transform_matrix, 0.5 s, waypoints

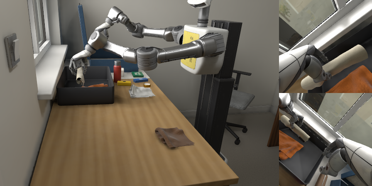R 661 -295 282, 0 0 -100, 99 10 0, 39, tips 14 23 134, 26 78 135, 7 78 135, -11 43 71. L 816 -15 154, 3 1 -100, -100 -3 -3, 29, tips 14 -24 135, 26 -68 136, 7 -69 135, -11 -47 60. Base. Camera 794 1342 551, -24 -90 -36, -97 24 5
right matrix: -0.100 0.995 -0.001 0.661 0.995 0.100 -0.004 -0.295 -0.004 -0.001 -1.000 0.282; gripper: 0.039; thumb: 0.014 0.023 0.134; index: 0.026 0.078 0.135; middle: 0.007 0.078 0.135; ring: -0.011 0.043 0.071
left matrix: 0.027 -0.999 0.033 0.816 -1.000 -0.026 0.007 -0.015 -0.006 -0.033 -0.999 0.154; gripper: 0.029; thumb: 0.014 -0.024 0.135; index: 0.026 -0.068 0.136; middle: 0.007 -0.069 0.135; ring: -0.011 -0.047 0.060
base: 0.000 0.000 0.000

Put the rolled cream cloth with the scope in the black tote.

right matrix: -0.100 0.995 -0.001 0.661 0.995 0.100 -0.004 -0.295 -0.004 -0.002 -1.000 0.283
left matrix: 0.026 -0.999 0.039 0.822 -1.000 -0.026 0.004 -0.028 -0.003 -0.039 -0.999 0.084; gripper: 0.014; thumb: 0.018 -0.059 0.124; index: 0.023 -0.051 0.130; middle: 0.006 -0.055 0.129; ring: -0.011 -0.046 0.060
